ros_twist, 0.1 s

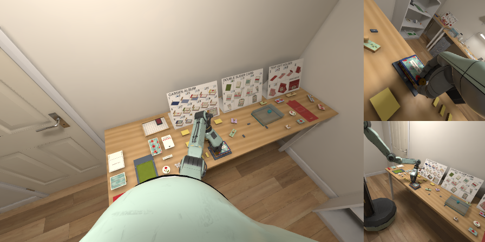R 515 -311 58, -2 -1 -100, -82 -57 2, 25, tips 20 33 149, 30 77 149, 8 77 149, -13 51 67. Base. Head -10 52. Camera 104 -13 928, 61 -11 -79, -17 -98 0

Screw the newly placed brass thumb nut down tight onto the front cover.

twist: {linear: {x: 0.000, y: 0.000, z: 0.000}, angular: {x: 0.00, y: 0.00, z: 1.33}}
gripper: {position: 0.026}
thumb: {thumb_x: 0.000, thumb_y: 0.000, thumb_z: 0.000}
index: {index_x: 0.000, index_y: 0.000, index_z: 0.000}
middle: {middle_x: 0.000, middle_y: 0.000, middle_z: 0.000}
ring: {ring_x: 0.000, ring_y: 0.000, ring_z: 0.000}
cmd_vel: {linear: {x: 0.000, y: 0.000}, angular: {z: 0.00}}
head: {pan: 0.00, tilt: 0.00}
